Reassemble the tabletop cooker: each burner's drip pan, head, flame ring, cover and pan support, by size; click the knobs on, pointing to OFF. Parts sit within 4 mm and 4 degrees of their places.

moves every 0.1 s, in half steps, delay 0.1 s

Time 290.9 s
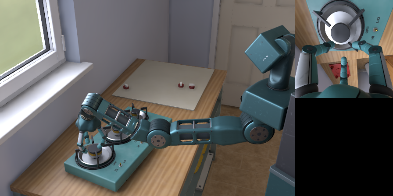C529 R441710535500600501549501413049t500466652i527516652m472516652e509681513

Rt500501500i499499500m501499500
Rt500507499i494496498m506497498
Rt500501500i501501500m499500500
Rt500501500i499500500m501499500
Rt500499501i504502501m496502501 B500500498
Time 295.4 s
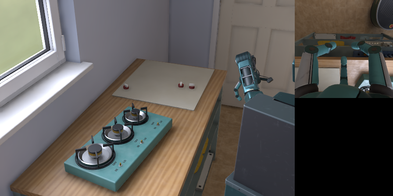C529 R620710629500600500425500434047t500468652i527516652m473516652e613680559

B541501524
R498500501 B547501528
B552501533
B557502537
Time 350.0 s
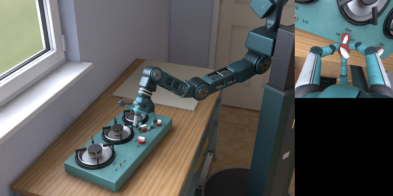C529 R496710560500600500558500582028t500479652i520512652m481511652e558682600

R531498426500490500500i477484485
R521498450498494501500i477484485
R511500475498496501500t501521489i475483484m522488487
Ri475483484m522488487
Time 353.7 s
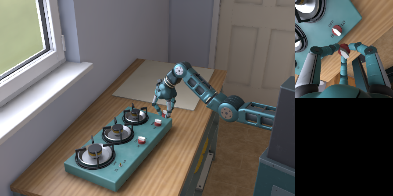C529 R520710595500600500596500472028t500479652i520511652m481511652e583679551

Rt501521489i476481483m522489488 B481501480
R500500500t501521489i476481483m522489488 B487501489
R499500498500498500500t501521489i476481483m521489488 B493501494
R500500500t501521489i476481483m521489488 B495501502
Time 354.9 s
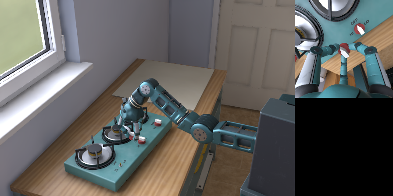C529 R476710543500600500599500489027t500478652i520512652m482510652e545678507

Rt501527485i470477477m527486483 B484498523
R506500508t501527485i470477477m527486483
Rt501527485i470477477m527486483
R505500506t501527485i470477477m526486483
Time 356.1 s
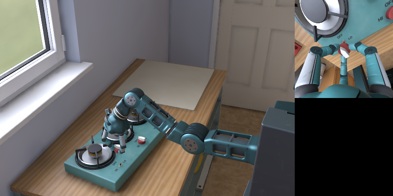C529 R469710531500600500600500495027t500479652i520512652m482510652e541678502

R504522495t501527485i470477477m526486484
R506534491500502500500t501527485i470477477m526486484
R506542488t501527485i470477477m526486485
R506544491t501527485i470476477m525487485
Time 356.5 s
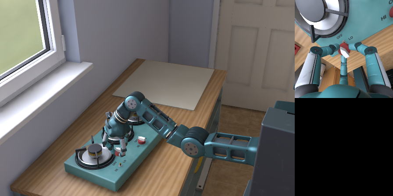C529 R470716529500600500600500494027t500479652i520512652m482510652e541686500

R502540496t501527485i470476477m525487485
R500534500t501527485i470476477m525487485
R500526500t501527485i470476477m525487485
R500514500t501527485i470476477m525487485
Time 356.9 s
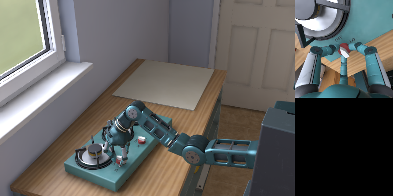C529 R470724528500600500600500494027t500479652i520512652m482510652e543691499

Rt501527485i470476477m525487485
Rt501527485i470476477m525487485
Rt501527485i470476477m525487485
Rt501527485i470476477m525487485
R500504500t501527485i470476477m525487485
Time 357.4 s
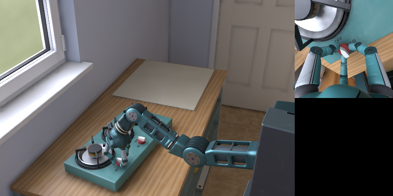C529 R470725528500600500600500494027t500479652i520511652m482510652e543691499

R500510500t501527485i470476477m525487485
R500516500t501527485i470476477m525487485
R500518500t501527485i470476477m525487486
R500522500t501527485i470476477m525487485
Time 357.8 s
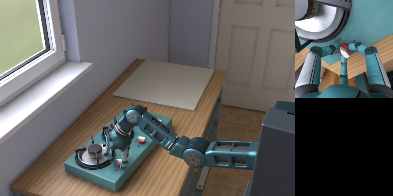C529 R470727528499600501600501494027t500479652i520512652m482510652e543693499

R500528500t501527485i470476477m525487486
R500530500t501527485i470476477m525487486
Rt500526486i468481478m530483479
R500520503
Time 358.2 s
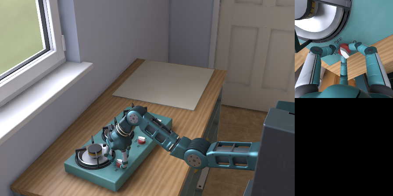C529 R470727528499600501600502494027t500479652i520512652m482510651e543693499

R500512503
R500502503
R500494503
R500492503
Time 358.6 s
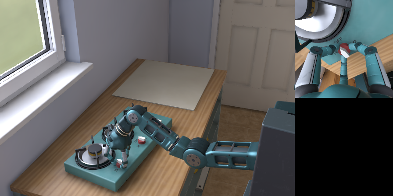C529 R470727528500600500600500494027t500479652i520512652m482510651e543693499

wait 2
R500492503t500518492i478487488m520488488
R500490503t500504498i494497498m505497498
Rt500499500i501500500m499500500
R498486501t500499500
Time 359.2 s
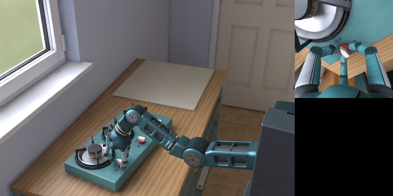C529 R470727528500600500600500494029t500477652i521512653m481511652e543692499

R500464500t500499499i501501499m499500499
R504444499t500498499i501501499m499500499
R521430492t500493500i506503500m494504500
R539424482t500493501m493504501
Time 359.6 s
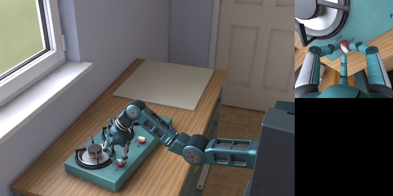C529 R471718528500600500600500494033t500475652i522513652m480512651e542688500

R550420477
R552418477t500497500m497502500
R551420478m498501500
R548426481
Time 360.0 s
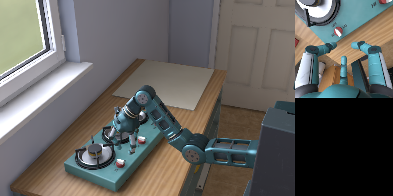C529 R481700523499600501600501494046t500469652i527516652m473515652e542687500

R537442483
R525462490
R511480495
hold
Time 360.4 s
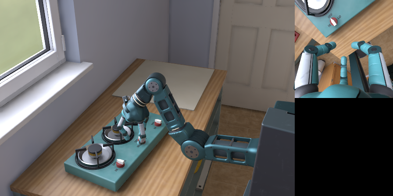C529 R488689520499600501600501494047t500468652i527516652m473516652e541684501

hold
hold
hold
hold
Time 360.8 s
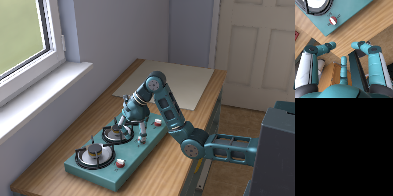C529 R488689520500600500600500494047t500468652i527516652m473516652e541684501

hold
hold
hold
hold
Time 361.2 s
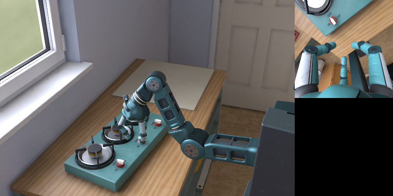C529 R488689520500600500600500494047t500468652i527516652m473516652e541684501

hold
hold
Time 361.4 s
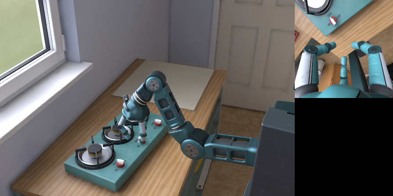C529 R488689520500600500600500494047t500468652i527516652m473516652e541684501

hold
hold
R502500499
done
